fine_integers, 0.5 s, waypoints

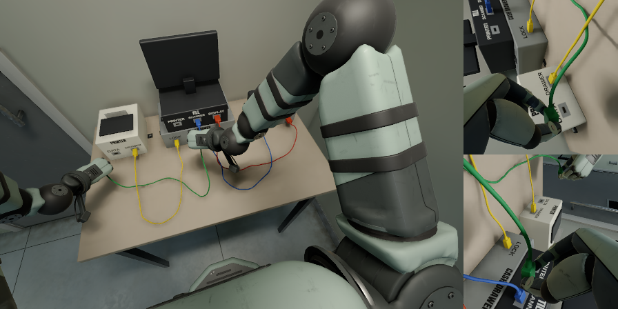R 531 -42 157, 70 -14 -70, 20 98 0, 5, tips 12 27 104, 13 50 105, 5 38 53, -8 37 47. L 548 287 103, 63 34 -70, -48 88 0, 5, tips 14 -26 104, 13 -50 105, 5 -38 53, -8 -36 47. Base. Head -17 56. Camera 123 -20 665, 53 -16 -83, -29 -96 0
53098,-4154,15712,2398,23354,-985,450,1238,2654,10440,1341,4961,10548,547,3768,5293,-825,3654,4696,54825,28682,10302,-5854,22863,2439,455,1360,-2648,10437,1316,-4974,10513,545,-3751,5254,-834,-3601,4680,0,0,0,-2984,9790

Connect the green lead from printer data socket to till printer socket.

57559,2935,16080,380,23449,-120,0,1581,4633,9678,1651,3086,9756,545,3772,5288,-824,3662,4699,58103,27530,7326,-292,23403,48,0,1490,-4462,9748,1606,-3224,9750,542,-3752,5245,-832,-3586,4690,16,-3,-2,-2977,9786
